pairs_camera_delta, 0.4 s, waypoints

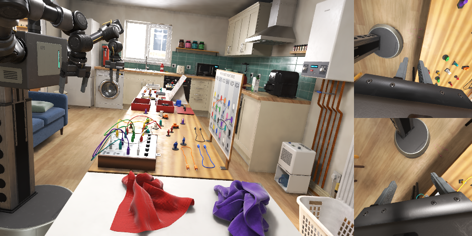R -456 -123 1052, -33 87 38, 58 -13 81, 90. L -402 -241 1541, -10 97 23, 99 10 -1, 26. Base. Camera 1215, 10 -97 -23

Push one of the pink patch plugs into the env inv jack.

R: position x=+2 y=+1 z=+0 rotation rx=+0.0 ry=+0.1 rz=+0.1 | L: position x=+2 y=+1 z=+0 rotation rx=+0.0 ry=+0.0 rz=+0.1 | base forward=-90 left=+0 turn_left=+0.0
